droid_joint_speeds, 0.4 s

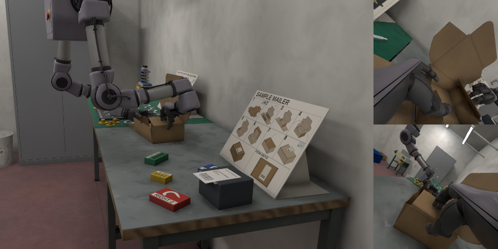R joints -1 10 102 76 -92 -80, 367 -117 93, 0 48 -88, 0 88 48, 45, tips 16 18 124, 23 78 125, 5 79 125, -11 40 65, -27 38 59. L joints -15 12 90 104 -51 -12, 366 105 69, 2 -99 -10, -100 -3 9, 42, tips 23 -4 124, 23 -78 126, 5 -43 73, -11 -40 64, -27 -38 59. Torso joints 581. Base. Camera -214 -1432 420, 45 86 -23, 89 -46 3

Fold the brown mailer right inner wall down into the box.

[0.02, -0.48, 0.07, -1.02, -0.25, -0.02, 0.39, 0.000, 0.000, 0.000, 0.001, 0.002, 0.000, 0.000, 0.000, 0.000, 0.000, 0.000, 0.000, 0.000, 0.000, 0.000, 0.00, -0.01, 0.00, -0.01, 0.00, 0.00, 0.51, 0.000, 0.000, 0.000, 0.000, 0.000, 0.000, 0.000, 0.000, 0.000, 0.000, 0.000, 0.000, 0.000, 0.000, 0.000, 0.000, 0.000, 0.000, 0.000]
